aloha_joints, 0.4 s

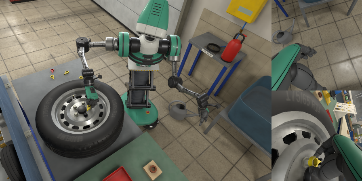R joints -38 88 48 108 83 -48 -28, 520 -432 207, 28 -32 -90, 78 63 2, 12, tips 15 26 124, 16 62 125, 7 45 62, -10 44 56, -23 42 51. L joints 52 -1 15 78 -31 -108 115, 618 372 132, 55 -10 -83, 55 -70 45, 96, tips 15 12 123, 21 -106 124, 4 -106 125, -13 -107 122, -28 -104 102. Torso joints 241. Base. Camera 1251 -294 1185, -66 14 -74, 8 99 11
[0.913, -0.010, 0.265, 1.355, -0.537, -1.878, 2.015, 1.00, 0.015, 0.012, 0.123, 0.021, -0.106, 0.124, 0.004, -0.106, 0.125, -0.013, -0.107, 0.122, -0.028, -0.104, 0.102, -0.668, 1.541, 0.833, 1.891, 1.442, -0.837, -0.481, 0.13, 0.015, 0.026, 0.124, 0.016, 0.062, 0.125, 0.007, 0.045, 0.062, -0.010, 0.044, 0.056, -0.023, 0.042, 0.051, 0.241, 0.000, 0.000, 0.000]

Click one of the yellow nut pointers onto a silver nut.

[0.914, -0.009, 0.265, 1.354, -0.537, -1.877, 2.016, 1.00, 0.015, 0.012, 0.123, 0.021, -0.106, 0.124, 0.004, -0.106, 0.125, -0.013, -0.107, 0.122, -0.028, -0.104, 0.102, -0.684, 1.541, 0.804, 1.889, 1.424, -0.794, -0.475, 0.00, 0.016, 0.045, 0.119, 0.019, 0.043, 0.118, 0.007, 0.045, 0.062, -0.011, 0.044, 0.055, -0.022, 0.042, 0.051, 0.241, 0.000, 0.000, 0.000]
